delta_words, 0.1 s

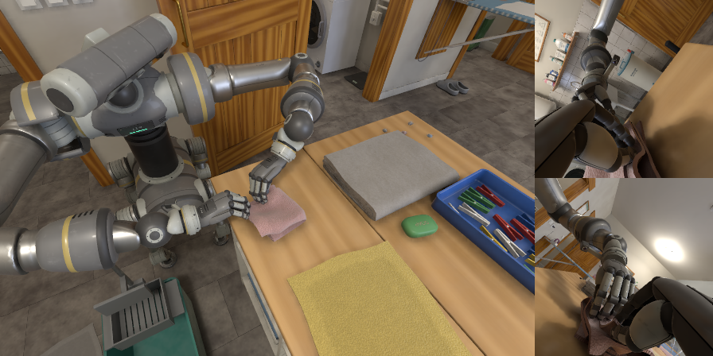R -61 518 372, 66 68 31, 62 -73 28, 0, tips 13 33 104, 17 44 105, 3 45 105, -10 40 103, -23 41 91. L -18 536 419, -4 92 -38, 83 25 51, 1, tips 13 -32 104, 17 -46 106, 4 -46 105, -11 -47 102, -23 -49 92. Camera 563, 0 74 67, 100 0 0

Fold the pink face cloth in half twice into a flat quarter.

R right 0t500499500i500504500m500503500r500508500l499508500 L right 1 tipaway 4 cw 1 tipleft 2 open 1t500500500i500500500m500500500r500500500
